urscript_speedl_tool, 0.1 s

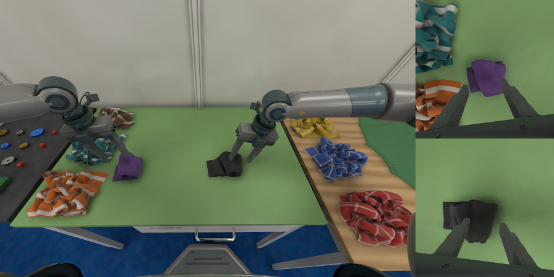R 133 512 353, -22 97 0, 97 22 0, 65. L -341 465 330, 8 100 2, 99 -8 14, 70. Base. Head 0 48. Camera 1370, 0 75 67, 100 0 0

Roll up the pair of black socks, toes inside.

speedl(in_tool([0.004, 0.008, 0.033, 0.00, 0.00, 0.00]), a=5) # right
rq_move(125) # right
speedl(in_tool([0.000, 0.000, 0.000, 0.00, 0.00, 0.00]), a=5) # left
rq_move(116) # left
set_base([0.000, 0.000, 0.00])
set_head([0.00, 0.00])
